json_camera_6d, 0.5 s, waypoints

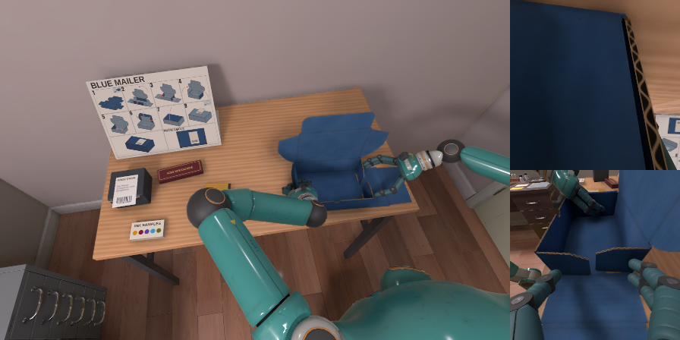R 403 31 932, -80 37 48, -9 -85 52, 97, tips 0 -58 146, 12 56 147, -12 56 147. L 144 52 960, -6 -28 96, -99 12 -3, 4, tips 0 12 144, 12 -8 143, -12 -8 146. Base. Camera 880, -5 -52 -85
{"right": {"position": [0.403, 0.031, 0.932], "rotation": [-0.600, -0.370, -0.709, -0.087, -0.851, 0.518], "gripper": 0.097, "thumb": [0.000, -0.058, 0.146], "index": [0.012, 0.056, 0.147], "middle": [-0.012, 0.056, 0.147]}, "left": {"position": [0.144, 0.052, 0.960], "rotation": [0.112, 0.951, 0.289, -0.992, 0.125, -0.027], "gripper": 0.004, "thumb": [0.000, 0.012, 0.144], "index": [0.012, -0.008, 0.143], "middle": [-0.012, -0.008, 0.146]}, "base": [0.000, 0.000, 0.000]}

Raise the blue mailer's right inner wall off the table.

{"right": {"position": [0.402, 0.031, 0.933], "rotation": [-0.601, -0.371, -0.708, -0.088, -0.850, 0.520], "gripper": 0.098, "thumb": [0.000, -0.058, 0.146], "index": [0.012, 0.056, 0.146], "middle": [-0.012, 0.056, 0.147]}, "left": {"position": [0.143, 0.052, 0.961], "rotation": [0.112, 0.951, 0.289, -0.992, 0.125, -0.026], "gripper": 0.000, "thumb": [0.000, -0.009, 0.132], "index": [0.012, 0.004, 0.138], "middle": [-0.012, 0.011, 0.136]}, "base": [0.000, 0.000, 0.000]}
